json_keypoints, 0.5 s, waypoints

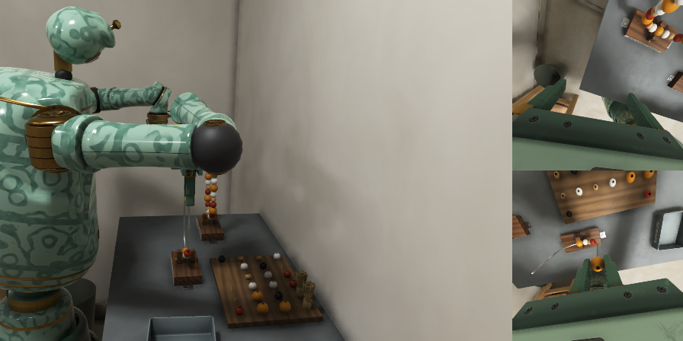R 363 -128 227, 1 0 -100, -12 -99 0, 24. L 360 333 214, 0 -1 -100, 1 -100 1, 110. Base. Camera 123 -1173 583, 35 90 -25, 94 -35 6
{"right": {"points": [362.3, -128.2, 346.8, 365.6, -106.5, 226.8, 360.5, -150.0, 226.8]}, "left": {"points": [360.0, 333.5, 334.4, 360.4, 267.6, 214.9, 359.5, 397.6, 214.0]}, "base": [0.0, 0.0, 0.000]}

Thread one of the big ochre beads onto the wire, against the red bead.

{"right": {"points": [362.9, -128.5, 338.8, 364.4, -118.3, 218.8, 361.8, -138.2, 218.8]}, "left": {"points": [360.7, 332.4, 333.9, 360.7, 267.3, 213.9, 360.7, 397.3, 213.9]}, "base": [-0.4, -0.8, 0.000]}
